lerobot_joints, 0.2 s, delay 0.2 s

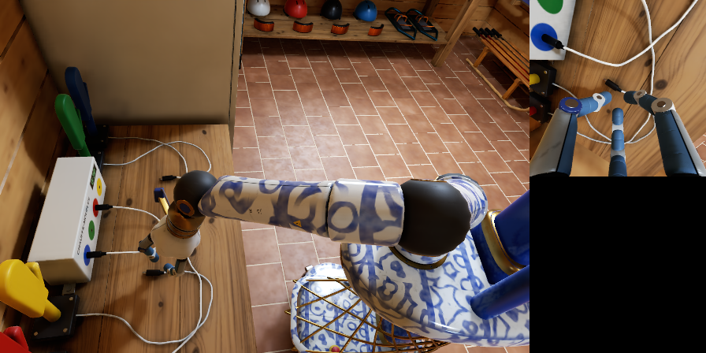R joints -50 52 -57 88 -125 -50 -29, 637 137 932, 30 3 -95, -95 -13 -30, 21, tips 0 -19 147, 16 9 147, -16 9 147. Torso joints 531. Base. Camera 486 431 1608, -5 -63 -77, -99 -8 13
{"j1.pos": -49.6, "j2.pos": 52.0, "j3.pos": -56.6, "j4.pos": 88.4, "j5.pos": -124.7, "j6.pos": -49.7, "j7.pos": -29.3, "grip.pos": 15, "thumb_x.pos": 0.0, "thumb_y.pos": -18.9, "thumb_z.pos": 146.5, "index_x.pos": 16.3, "index_y.pos": 9.3, "index_z.pos": 146.8, "middle_x.pos": -16.0, "middle_y.pos": 9.2, "middle_z.pos": 146.9, "t1.pos": 531.4, "forward.pos": 0.0, "left.pos": 0.0, "turn_left.pos": 0.0}

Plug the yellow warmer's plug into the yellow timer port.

{"j1.pos": -48.8, "j2.pos": 52.7, "j3.pos": -55.2, "j4.pos": 87.9, "j5.pos": -123.6, "j6.pos": -49.0, "j7.pos": -30.6, "grip.pos": 15, "thumb_x.pos": 0.0, "thumb_y.pos": -19.1, "thumb_z.pos": 147.2, "index_x.pos": 16.6, "index_y.pos": 9.4, "index_z.pos": 146.9, "middle_x.pos": -16.4, "middle_y.pos": 9.3, "middle_z.pos": 147.1, "t1.pos": 531.4, "forward.pos": 0.1, "left.pos": 0.1, "turn_left.pos": 0.0}
